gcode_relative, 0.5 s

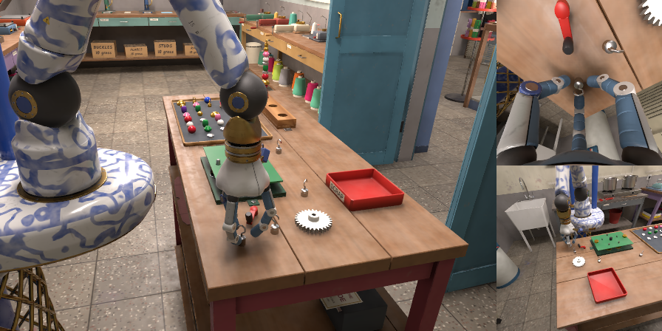R 374 -165 880, 1 0 -100, 35 -94 0, 31, tips 0 -24 146, 19 11 146, -20 12 146. Base. Camera 219 -740 1300, 25 87 -44, 96 -27 2

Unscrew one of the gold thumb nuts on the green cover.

G91 G1 X16.9 Y45.4 Z65.4 A0.0 B0.2 C-36.0 S54.3
M100 (thumb) 0.0 -5.6 0.0
M100 (index) 4.8 3.1 -0.1
M100 (middle) -4.5 2.4 0.0
